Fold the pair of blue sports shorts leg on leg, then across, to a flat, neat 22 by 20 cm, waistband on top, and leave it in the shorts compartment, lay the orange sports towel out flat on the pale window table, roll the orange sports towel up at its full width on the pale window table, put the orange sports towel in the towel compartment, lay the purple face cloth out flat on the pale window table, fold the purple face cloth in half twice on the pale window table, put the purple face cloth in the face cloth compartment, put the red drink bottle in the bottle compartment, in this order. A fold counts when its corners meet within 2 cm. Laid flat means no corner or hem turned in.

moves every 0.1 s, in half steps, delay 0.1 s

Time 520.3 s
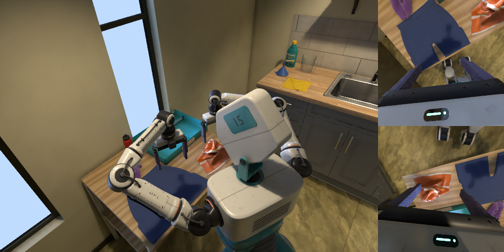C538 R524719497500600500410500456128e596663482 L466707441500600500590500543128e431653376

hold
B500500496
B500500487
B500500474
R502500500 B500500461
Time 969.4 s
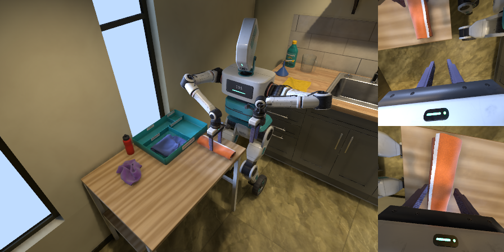C538 R528776538500600499434499425086e488677594 L585746515494600494566509575040e661668498

hold
R500500500500500500497
hold
R500500500500500500497
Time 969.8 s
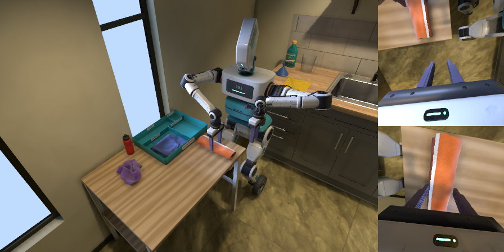C538 R528776538500600499434499425080e488677594 L585746515494600494566509575040e661668498

hold
R500500500500500500497
hold
R500500500500500500497
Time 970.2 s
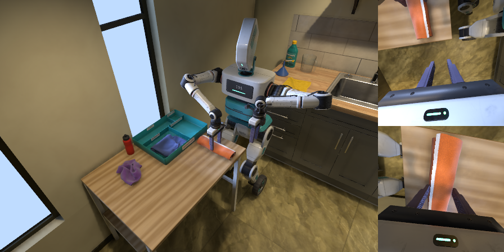C538 R528776539500600499434499425074e488677594 L585746515494600494566509575040e661668498

hold
R500500500500500500497
hold
R500500500500500500497
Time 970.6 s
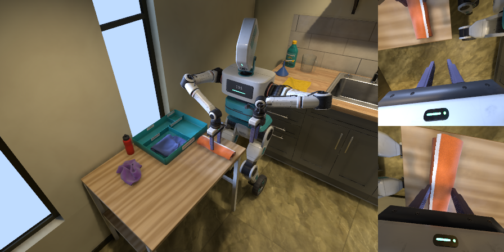C538 R528776539500600499434499425068e488677594 L585746515494600494566509575040e661668498

hold
R500500500500500500497
R500486500
R500464500502502500497
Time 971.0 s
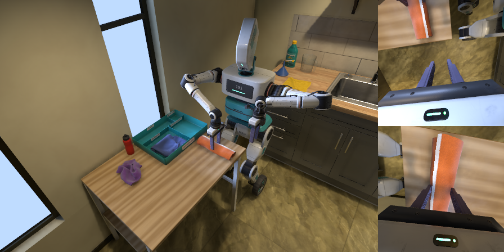C538 R528776539500600499434499425062e488677594 L585746515494600494566509575040e661668498

R500454500
R498454500500500498497
R494456499500502498500
R488456499500506500497
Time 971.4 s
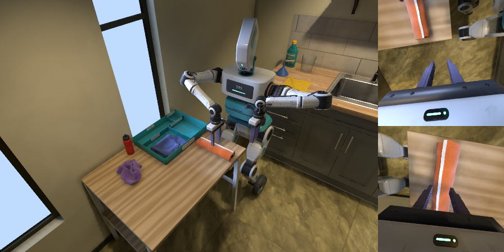C538 R528767538500600500433500425056e487673596 L585746515494600494566509575040e661668498

R484458500500508502500
R477460503500508502497e498472518
R470462503500506500500
R467462503500506502497
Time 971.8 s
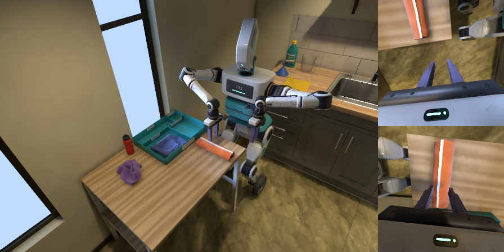C538 R524756539499600499429499429050e486668600 L585746515494600494566509575040e661668498

R475474502500506502500
R490490500500502500497
hold
R500500500500500500497
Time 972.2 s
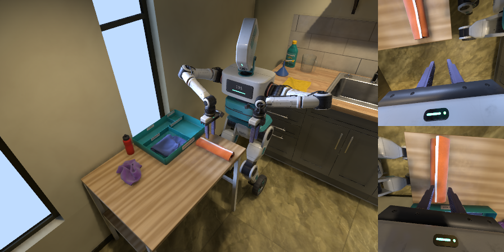C538 R520752539499600499427499431044e485665603 L585746515494600494566509575040e661668498

hold
R500500500500500500497
hold
R500500500500500500497
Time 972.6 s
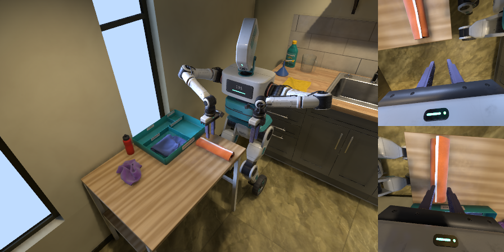C538 R520752539499600499427499431038e485665603 L585746515494600494566509575040e661668498

hold
R500500500500500500497
hold
R500500500500500500497
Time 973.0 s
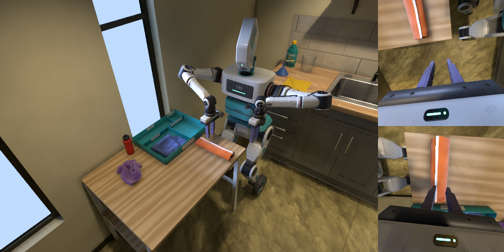C538 R520752539499600499427499431032e485665603 L585746515494600494566509575040e661668498

hold
R500500500500500500497
hold
R500500500500500500497
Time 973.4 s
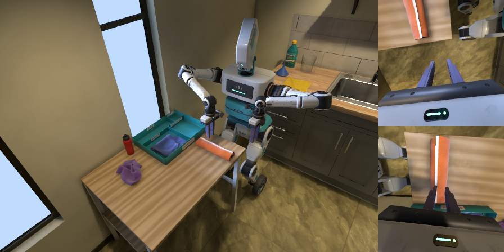C538 R520752539499600499427499431026e485665603 L585746515494600494566509575040e661668498

hold
R500500500500500500497
hold
R500500500500500500497
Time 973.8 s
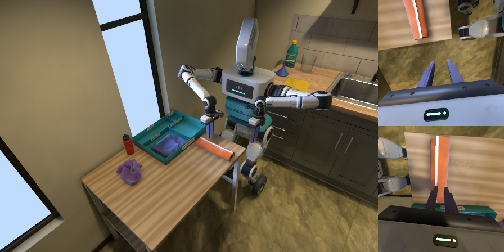C538 R520752539499600499427499431020e485665603 L585746515494600494566509575040e661668498

hold
R500500500500500500497
hold
R500500500500500500497
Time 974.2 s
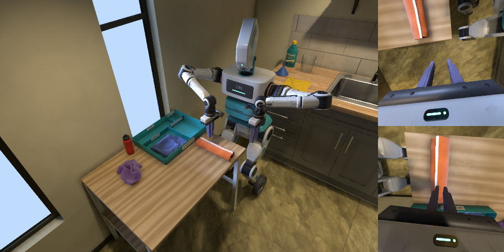C538 R520752539499600499427499431014e485665603 L585746515494600494566509575040e661668498

hold
R500500500500500500497
hold
R504504501500500500503
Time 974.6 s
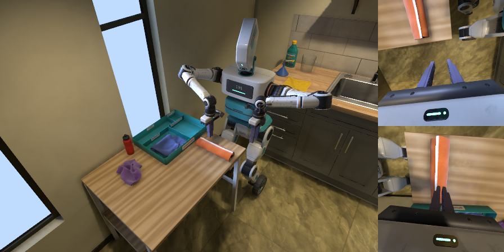C538 R520752539499600499427499431006e485665603 L585746515494600494566509575040e661668498

R515514508500496500500
R526524512502494500511
R530528513502492500500
R526530512500492498519
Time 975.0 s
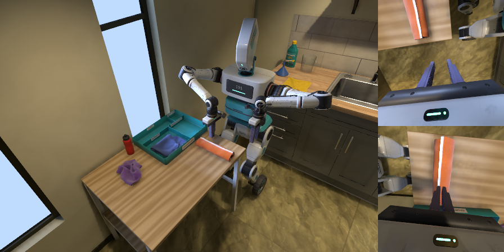C538 R523755541499600500429499429011e485666602 L585746515494600494566509575040e661668498

R522530511500492498500
R521532509500494498500
R521536507
R518536502500498500500
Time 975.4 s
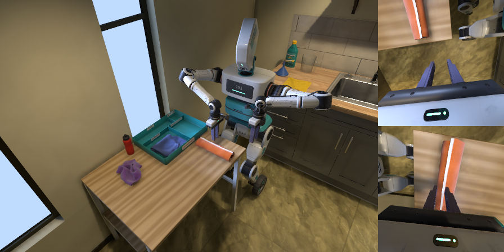C538 R529763543500600500433500426025e486669600 L585746515494600494566509575040e661668498

R516536500
R511538496
R503540495
R497536493
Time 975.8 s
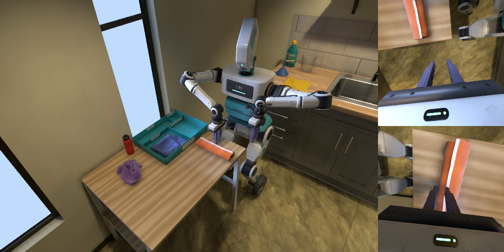C538 R532771543500600500434500425025e487673596 L585746515494600494566509575040e661668498

R497520495
R500506500
hold
hold
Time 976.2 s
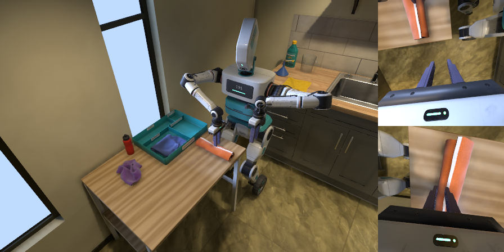C538 R531775542500600500434500425025e487676595 L585746515494600494566509575040e661668498

hold
R492502492
R485506484
R482504481
R482502481
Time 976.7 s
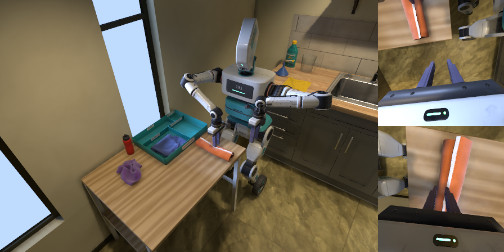C538 R529775540500600500434500425025e487677594 L585746515494600494566509575040e661668498

R482500479
R482500479
R484500480e505498495
R484502480
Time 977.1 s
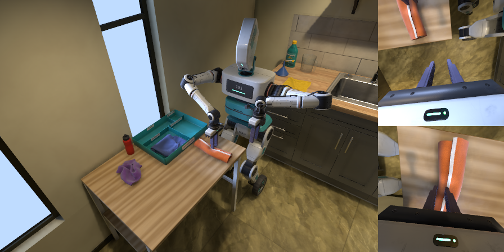C538 R525775536500600500434500425025e487679594 L585746515494600494566509575040e661668498

R482500479
R482500479
R482500479
R482502479
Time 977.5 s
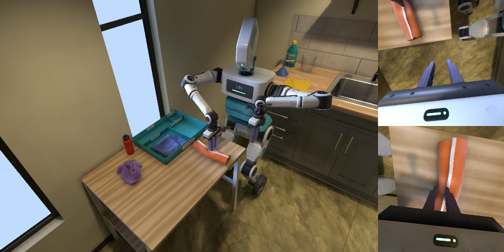C538 R522775532500600500434500425025e488680593 L585746515494600494566509575040e661668498

R482502479
R482500481
R482500481
R482500479
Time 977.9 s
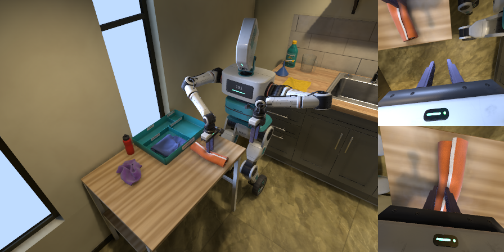C538 R518776527500600500434500425025e489681591 L585746515494600494566509575040e661668498

R482502479
R482502479
R482500479
R482500479
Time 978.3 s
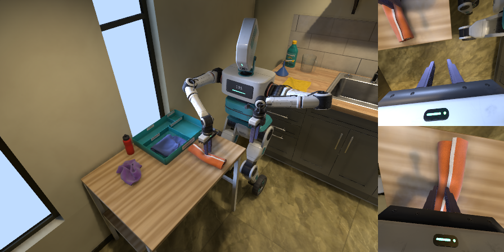C538 R514776523500600500434500425025e490684590 L585746515494600494566509575040e661668498

R482500479
R484500480
R486494482
R487488485
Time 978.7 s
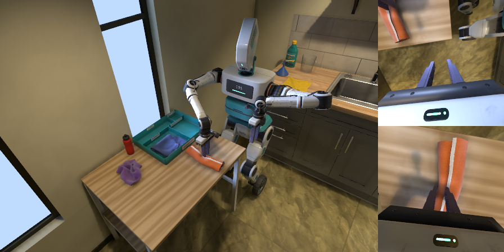C538 R510775518500600500434500425025e492686588 L585746515494600494566509575040e661668498

R492480492
R497474497
R500476500
R503480503
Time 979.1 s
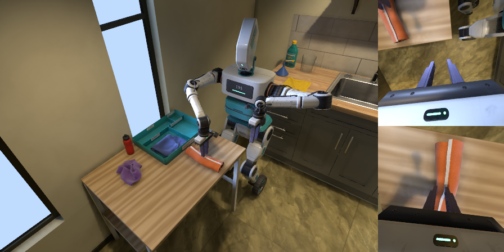C538 R508771516500600500434500425025e493684587 L585746515494600494566509575040e661668498

R508484508
R513486515
R518490521
R519494523
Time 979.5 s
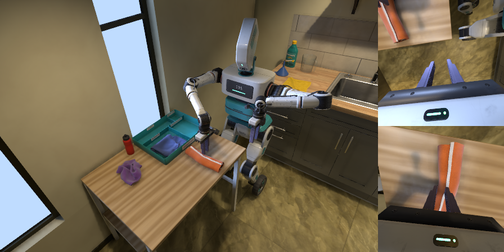C538 R510767518500600500434500425025e492681589 L585746515494600494566509575040e661668498

R513496515
hold
hold
hold
